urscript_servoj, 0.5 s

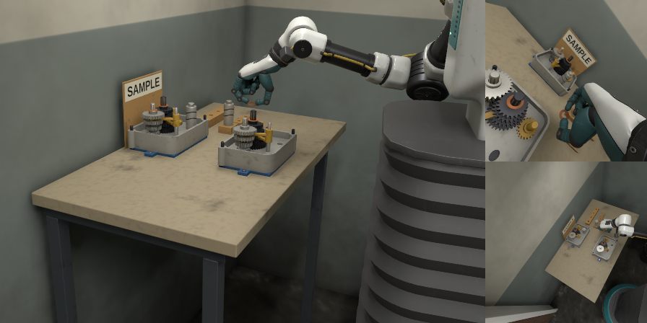R joints 4 46 109 35 -66 12, 483 -430 909, 8 -8 -99, 100 3 8, 9, tips 17 27 107, 18 58 108, 7 44 68, -10 41 60, -21 40 55. Torso joints 359. Base. Camera 186 857 1261, 22 -91 -36, -97 -25 4
servoj([0.0781, 0.8061, 1.9005, 0.6192, -1.1499, 0.2075])
rq_move(231)
set_thumb([0.017, 0.027, 0.107])
set_index([0.018, 0.058, 0.108])
set_middle([0.007, 0.044, 0.068])
set_ring([-0.010, 0.041, 0.060])
set_little([-0.021, 0.040, 0.055])
set_torso([0.359])
set_base([0.000, 0.000, 0.0000])

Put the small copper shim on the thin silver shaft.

servoj([0.1293, 0.3288, 2.1444, 0.1318, -1.4034, 0.0580])
rq_move(255)
set_thumb([0.017, 0.030, 0.105])
set_index([0.019, 0.054, 0.107])
set_middle([0.007, 0.044, 0.064])
set_ring([-0.010, 0.043, 0.056])
set_little([-0.022, 0.042, 0.052])
set_base([0.000, 0.000, -0.0002])
